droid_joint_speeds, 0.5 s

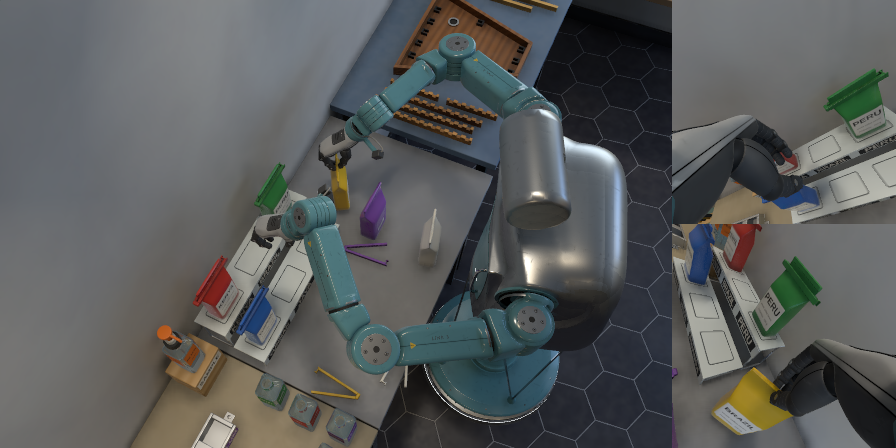R joints 83 51 -77 110 56 -69 48, 541 -196 197, 0 0 -100, 97 25 0, 2, tips 15 37 124, 21 54 126, 4 55 125. L joints 103 26 -74 85 63 -89 56, 600 115 349, -1 -1 -100, -100 -1 1, 28, tips 15 -25 125, 21 -69 126, 4 -68 125. Torso joints 314. Base. Camera 272 676 1641, 14 -43 -89, -98 -20 -6

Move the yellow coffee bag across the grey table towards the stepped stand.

[-0.02, -0.01, -0.01, 0.00, -0.04, 0.00, 0.04, 1.00, 0.000, 0.000, 0.000, 0.000, 0.000, 0.000, 0.000, 0.000, 0.000, 0.00, 0.00, 0.00, 0.00, 0.00, 0.00, 0.00, 0.71, 0.000, 0.000, 0.000, 0.000, 0.000, 0.000, 0.000, 0.000, 0.000, 0.000, 0.000, 0.000, 0.000]
